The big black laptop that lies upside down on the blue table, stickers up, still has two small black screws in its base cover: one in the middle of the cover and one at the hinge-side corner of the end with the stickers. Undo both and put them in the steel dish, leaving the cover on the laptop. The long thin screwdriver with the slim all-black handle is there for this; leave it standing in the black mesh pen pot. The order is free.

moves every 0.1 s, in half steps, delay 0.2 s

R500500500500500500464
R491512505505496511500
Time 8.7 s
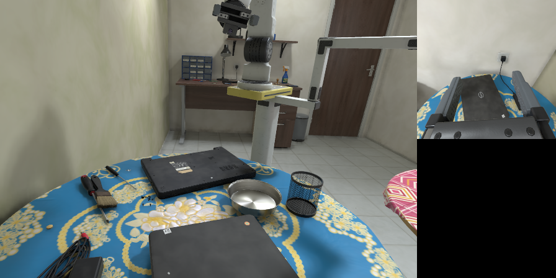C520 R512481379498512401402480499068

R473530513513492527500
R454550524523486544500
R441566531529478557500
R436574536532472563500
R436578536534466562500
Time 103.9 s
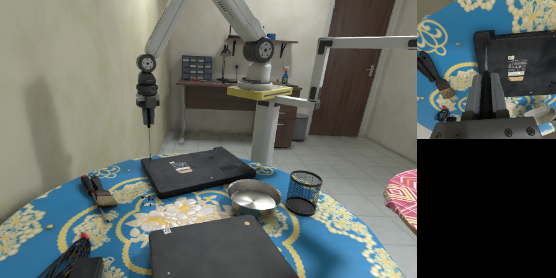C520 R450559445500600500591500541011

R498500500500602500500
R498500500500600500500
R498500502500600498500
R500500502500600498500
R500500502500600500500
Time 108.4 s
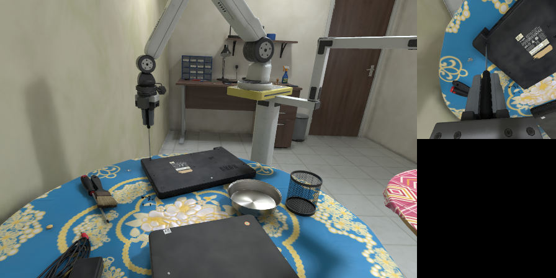C520 R450560445500600499599500488011

R504506502502396500500
R502506504502398500500
R502506504502398500500
R502506504500398500500
R502506504502398500500
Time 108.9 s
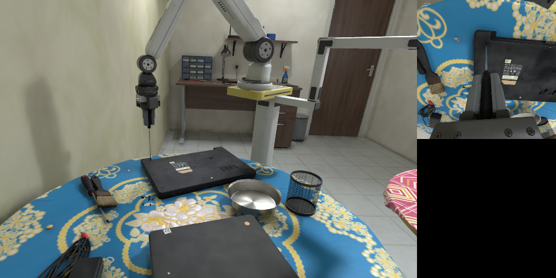C520 R450560445500600500572501570011

R500504502502418500500
R500498500502456500500
R498496500502506500500
R498496498500556500500
R498498498500588500500
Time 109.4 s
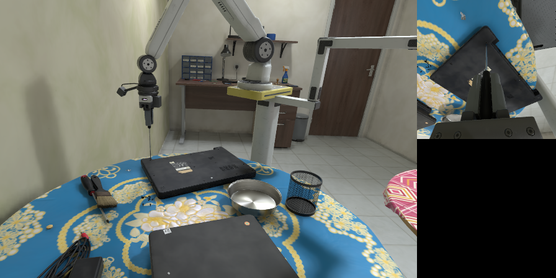C520 R451560445500600500509500600011

R500498498500598500500
R500498498500600500500
R500500498500600500500
R498500500500600500500
R498500500500600500500
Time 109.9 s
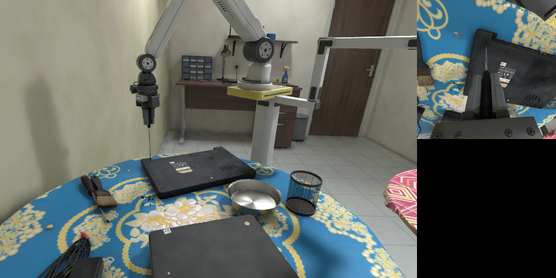C520 R450559445500600500571500570011

R498500500500602500500
R498500500500602500500
R498500500500600500500
R498500500500600498500
R500500500500600498500
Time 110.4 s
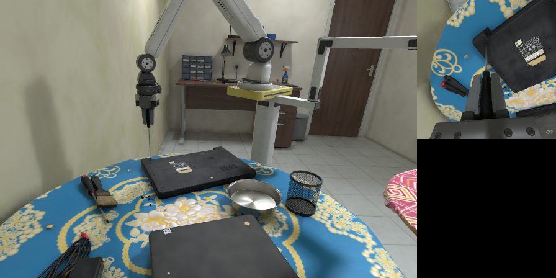C520 R450559445500600500599500488011

R500500502500600500500
R500500502502600500500
R498500502500600500500
R498500500500600500500
R500500502500600500500
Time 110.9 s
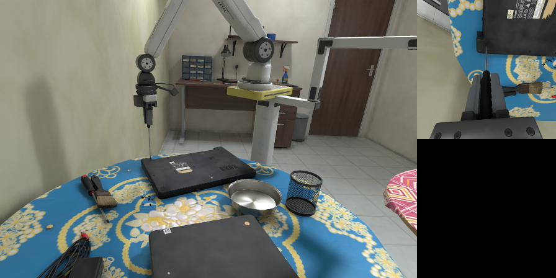C520 R449559445500600500553500415011

R500500502500600500500
R500500502500602500500
R500500502500602500500
R502500502500600500500
R502500500500600500500
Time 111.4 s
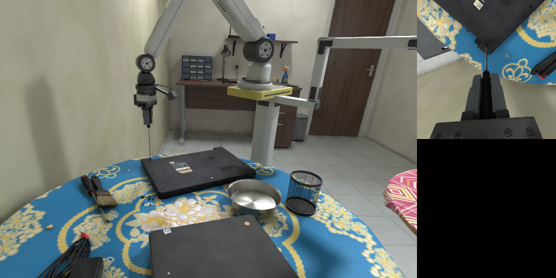C520 R449559445500600500458500409011

R500500500500600500500
R500500500500600500500
R502500502500600500500
R502500500500602500500
R502502500500592500500
